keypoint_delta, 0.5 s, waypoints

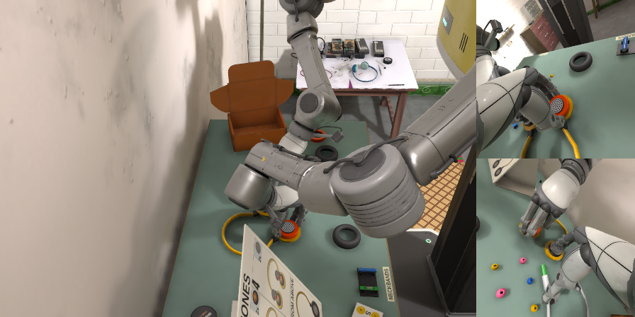R 69 848 825, -4 100 -2, -79 -4 -62, 104, tips 9 -10 133, 25 112 135, 7 113 135, -11 44 71. L 68 859 703, -1 100 1, -75 0 -67, 45, tips 14 -20 134, 25 -81 135, 5 -80 135, -11 -46 60. Camera 887, -4 67 75, 100 6 0

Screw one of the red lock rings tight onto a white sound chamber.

R499501500500499499500499499t500500500i500500500m500494502r500500500 L499501500513499508489499492t501468492i499516497m501514496r500501501
